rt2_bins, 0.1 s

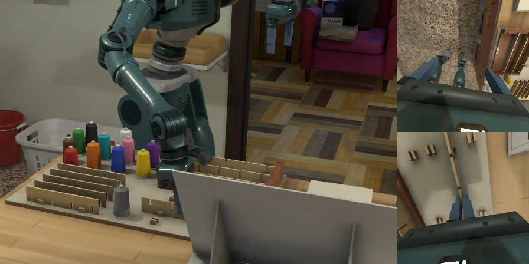R 435 -633 43, 17 4 -98, 21 -98 0, 6. L 410 -75 323, 0 0 -100, 0 -100 0, 110. Base. Camera 1154 -1819 772, -47 81 -36, 86 51 3

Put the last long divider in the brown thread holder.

0 128 128 128 128 128 128 254 128 128 128 128 128 128 0 128 128 128
